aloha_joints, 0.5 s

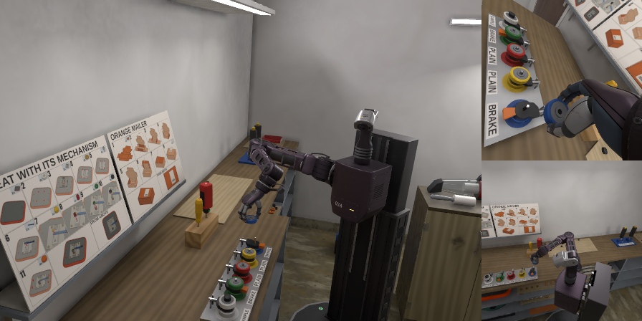R joints 110 68 -106 137 60 -81 85, 429 -219 137, 0 1 -100, 97 -23 0, 42, tips 13 12 105, 20 66 105, 5 67 105, -8 35 47, -18 35 43. Torso joints 557. Base. Camera 1327 760 817, -61 -72 -32, -77 64 4
[1.913, 1.185, -1.848, 2.384, 1.047, -1.420, 1.480, 0.52, 0.013, 0.012, 0.105, 0.020, 0.066, 0.105, 0.005, 0.067, 0.105, -0.008, 0.035, 0.047, -0.018, 0.035, 0.043, 0.557, 0.000, 0.000, 0.000]

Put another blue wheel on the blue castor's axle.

[2.070, 0.957, -2.032, 2.338, 1.088, -1.380, 1.690, 0.34, 0.015, 0.034, 0.100, 0.019, 0.055, 0.103, 0.005, 0.054, 0.102, -0.009, 0.035, 0.047, -0.018, 0.034, 0.044, 0.558, 0.000, 0.000, 0.000]
